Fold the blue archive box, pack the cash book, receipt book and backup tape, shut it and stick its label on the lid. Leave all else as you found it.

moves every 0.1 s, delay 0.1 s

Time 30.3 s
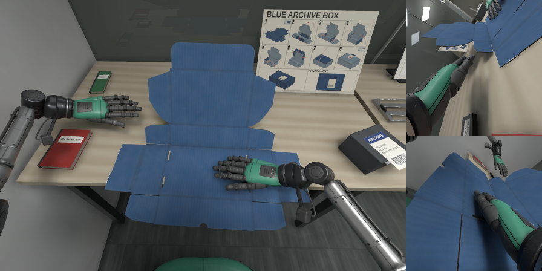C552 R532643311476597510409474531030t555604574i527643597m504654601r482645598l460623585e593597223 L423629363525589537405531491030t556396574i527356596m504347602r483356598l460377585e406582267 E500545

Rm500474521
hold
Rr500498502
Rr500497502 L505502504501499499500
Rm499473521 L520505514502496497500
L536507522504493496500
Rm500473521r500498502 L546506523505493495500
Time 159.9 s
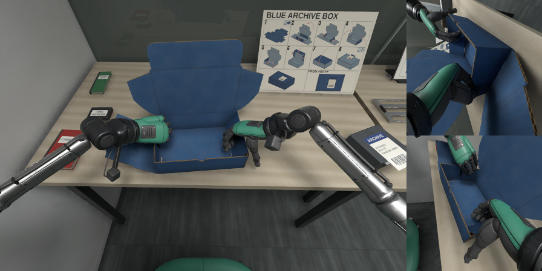C552 R524622329481597486423494563083t504475616i521572625m504573625r489572621l476577610e598589253 L465623347490573568401491495000t514463623i521451625m504451623r488451620l472451610e393580251 E500545

R506504499500493498500l493497500
Rl495497499
Rl498497499
R503503502499501500500l502494499
Rr499500500l504490499
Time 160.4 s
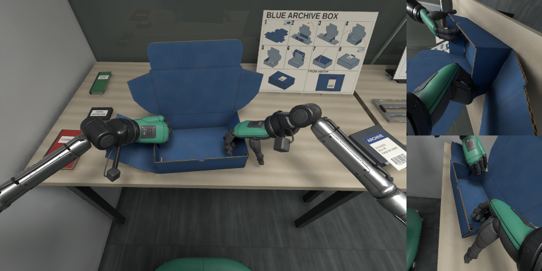C552 R525622328485598487415494552083t504475616i521572625m504573625r489573621l472579609e599587254 L465623347490573568401491495000t514463623i521451625m504451623r488451620l472451610e393580251 E500545

Rl504490500
R500501501500500500500 L500501501500500500500
Rr499499500l499492501
Rl496493502
Rl495496502
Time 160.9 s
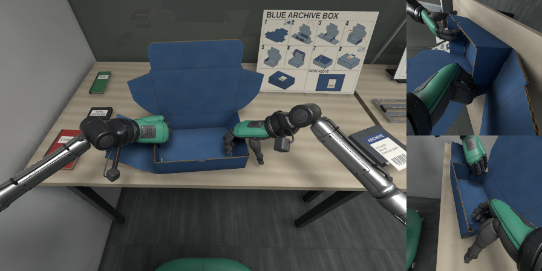C552 R525622328485598487415494551083t504475616i521572625m504573625r488573622l477573609e598588254 L465623346490573568401491495000t515463623i522451625m504450624r488451620l472451610e393580250 E500545

R502501500r501500500l494499501 L499502501
Rl492501500
R504503501500497499500l493503499 L499506500499500501500
R506504500502491499500l495504498 L498511500498500501500
R508504501504486498500l498505498 L497512499497500501500
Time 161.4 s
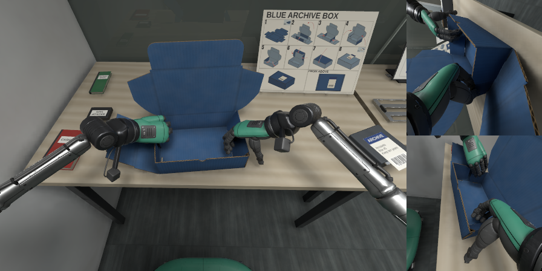C552 R525622328485598487414494550083t504475616i521572625m504573625r488572621l472575610e598587254 L465623346490572568400491495000t515463623i522450625m504450624r488451621l472451610e393580250 E500545

R507503501505484499500l502502498
R506503502505483499500l504498500
R505502502506483500500r499498500l503496501
R505502503506483500500r499497499l500497502
R505502503506483501500r499496499l498498501
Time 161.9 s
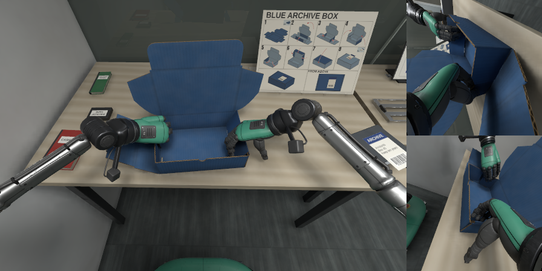C552 R528624329490599493403492524083t504475616i521572625m504573625r488574622l475577608e598586257 L465623346491573568400491496000t514462623i521450625m504451624r488451620l472451610e393580251 E500545

R504502504505483501500r500494499
R504502505505484501500r500494499
R502502504504488501500m500499501r500493499
R501501502r501494499
Rm499498501
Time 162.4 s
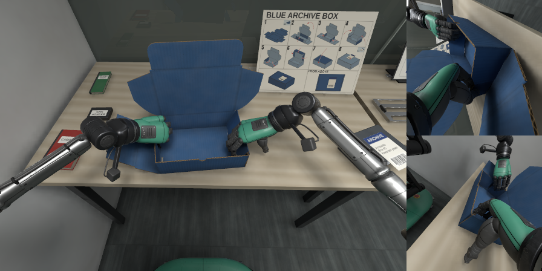C552 R530624330489599500401489496083t504475616i521573625m504573625r488572621l473575609e597585261 L465623346491573568400491496000t514462623i521450625m504451624r488451620l472451610e393580251 E500545

Rm499497500r501497499
Rr501498500
Rm500500499r501500500
Rt501509505m501501499r500501500
Rt503517507r499502500
Rt504520507
Rt505532506i500501500r499500500
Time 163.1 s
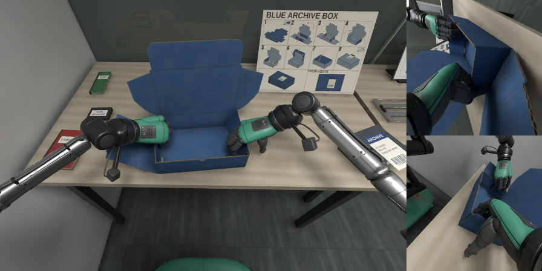C552 R530624330489599500401489495072t506487621i521573625m504574625r488574622l473575609e597585261 L465623346490573568400491496000t514462623i521450625m504451624r488451620l472451610e393580251 E500545

Rt504531504i500499500m500498500r500499500
Rt504530502i501498500m500496500r500498500
Rt504527499i501496500m499495500r501497499
Rt503520498i501496500m499494499r501496499
Rm500494498
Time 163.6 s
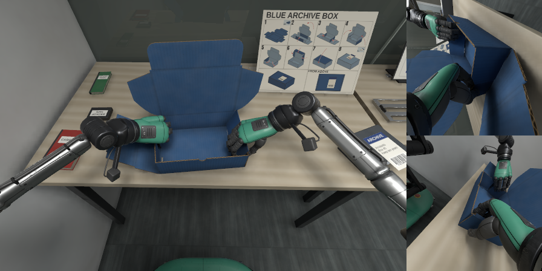C552 R530624330489599500401489495026t512531626i522572626m504573626r488572621l473575609e597585261 L465623346491573568400491496000t514462623i521450625m504451624r488451620l472451610e393580251 E500545

Rt501509498i499497499m500495497
Rt502513496i498498499m501496497r499498500
Rt503515496i498499499r499499500
Rt503516495i498500499m501497498r498500501
Rt503510497i501500500m500501501r499500500l500499500
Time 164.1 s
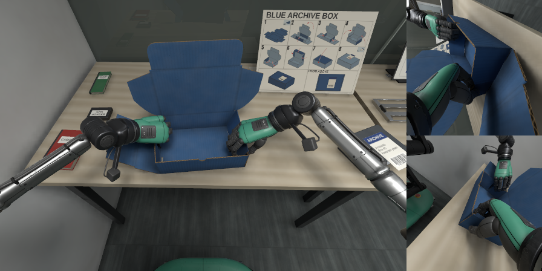C552 R531624330489599500401489495021t513536625i520572625m504572624r488572621l473575609e597585261 L465623346490573568400491496000t514462623i521450625m504451624r488451620l472451610e393580251 E500545

R499501502500500501500t503516494i501492499m500497500r500498499l500495500
R499501503500499502500t504527488i501485497m500492499r501495499
R498502503500499502500t505535482i500480495m500489497r501494499
R498502504500500503500t505533483i499482495
R498501503499500504500r500495499
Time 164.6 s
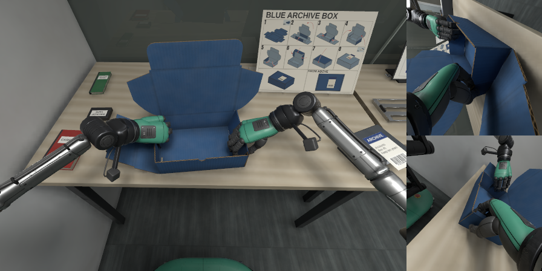C552 R531625331487599500401487494016t514539624i521569625m504571625r488571621l473570609e596585261 L465623346490573568401491496000t514463623i521451625m504451624r488451620l472451610e392580251 E500545

R499501503499500505500r500495499
R500501502500500505500t504531484
R501502502500500505500l500498500
hold
R500501502
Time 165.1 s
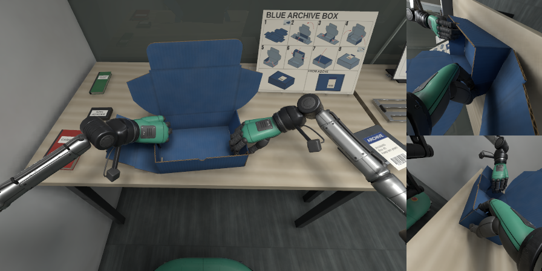C552 R532625331480598499402480493014t514541623i521569625m504571625r488571622l473571609e596586260 L465623347490573568401491496000t514463623i521450625m504451624r488451620l472451610e393580251 E500545

R499501502500501501500t504528486r500494498
hold
hold
R498501503500500495500
R496502503500500489500
R495503503501499486500
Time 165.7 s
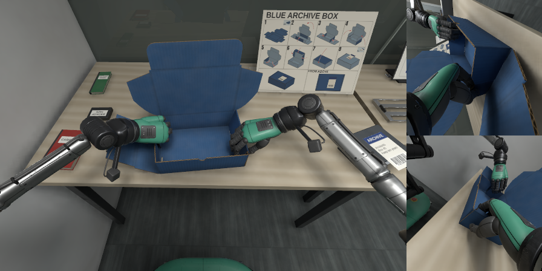C552 R532625331481598499402481493014t514541623i521569625m504571625r487571621l473571609e596586261 L465623347490573568401491496000t514463623i521450625m504451624r488451620l472451610e393580251 E500545

R495505502501499486500
R495506502501500486500
R495507502501500487500t502528486r501497500
R495509502500500488500
R496510502500500489500
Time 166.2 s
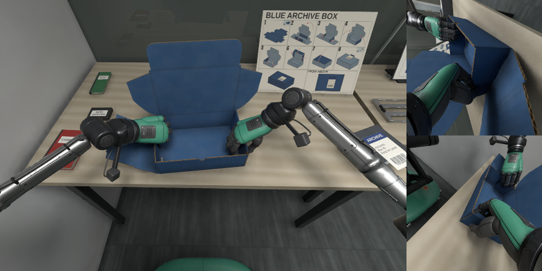C552 R531626332504600501400504491011t515541623i521567624m504568623r488567620l473569609e595583266 L464623347490573568401491495000t514463623i521450625m504451624r488451620l472451610e393580251 E500545

R496511502500500490500t505530484i500488497m500497500r499498500
R497512502500500492500
R497512502500500494500
hold
Rr500498500
